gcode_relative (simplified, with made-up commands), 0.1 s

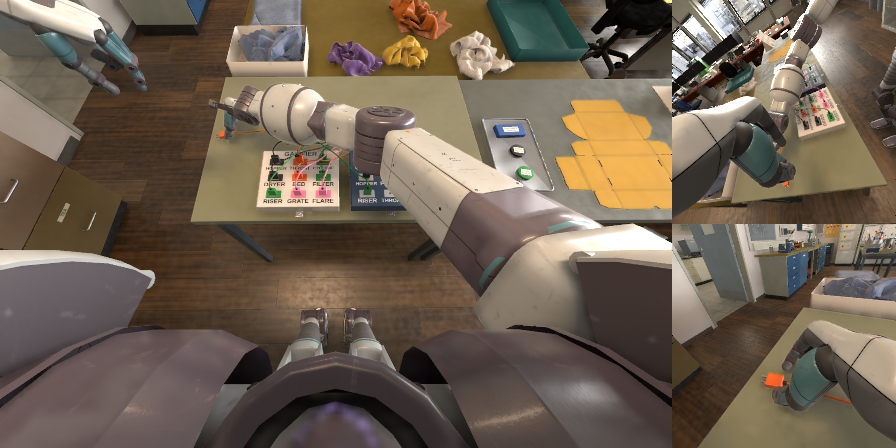R 744 415 29, -13 55 -82, 98 20 -2, 19, tips 22 31 153, 22 86 155, 8 54 93. L 555 462 352, 0 1 -100, -26 96 1, 19, tips 21 -31 153, 22 -86 155, 9 -55 93. Base. Head 0 69. Camera 93 0 696, 36 0 -93, 0 -100 0

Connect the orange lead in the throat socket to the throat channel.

T1 G91 G1 X-0.1 Y1.2 Z-2.9 A0.8 B0.3 C0.7 S19.3
T2 G91 G1 X0.0 Y0.0 Z0.0 A0.0 B0.0 C0.0 S19.8
